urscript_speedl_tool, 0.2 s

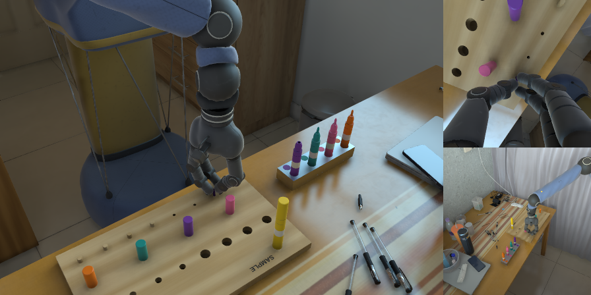R -9 640 651, -2 100 4, -87 -3 50, 0, tips 0 -9 176, 15 9 178, -15 6 177. Base. Camera 686, 0 64 77, 100 0 0

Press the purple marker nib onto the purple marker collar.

speedl(in_tool([-0.004, 0.004, -0.039, 0.00, 0.00, 0.00]), a=5)
rq_move(254)
set_thumb([0.000, 0.000, 0.000])
set_index([0.000, 0.000, 0.000])
set_middle([0.000, 0.000, 0.000])
set_base([0.000, 0.000, 0.00])
